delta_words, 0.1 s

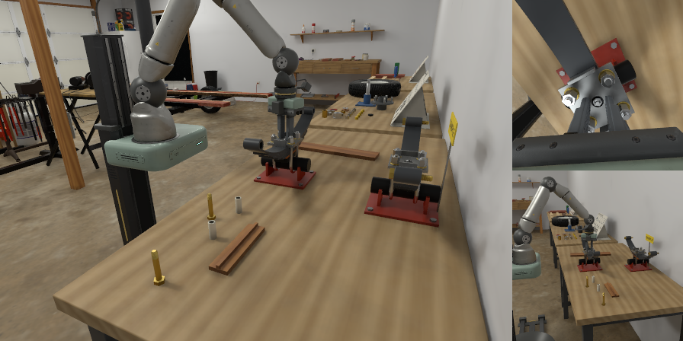R 85 271 974, 0 100 0, 66 0 -75, 22. Base. Camera 1216, -1 37 93, 100 3 0

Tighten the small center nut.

R left 1 up 20 ccw 1 B500500500
